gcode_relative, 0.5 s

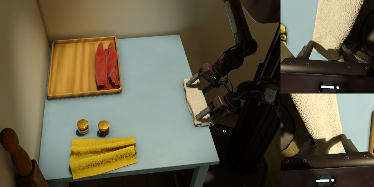R 194 -86 9, 65 0 -76, 74 -18 64, 73. L 194 82 9, 66 0 -75, -74 -17 -65, 73. Base. Camera 547 810 1039, -8 -65 -75, -99 12 0

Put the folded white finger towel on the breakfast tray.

T1 G91 G1 X-11.4 Y3.3 Z15.1 A0.0 B-0.4 C0.1 S66.8
T2 G91 G1 X-11.6 Y-3.4 Z15.3 A0.0 B0.0 C0.0 S65.0
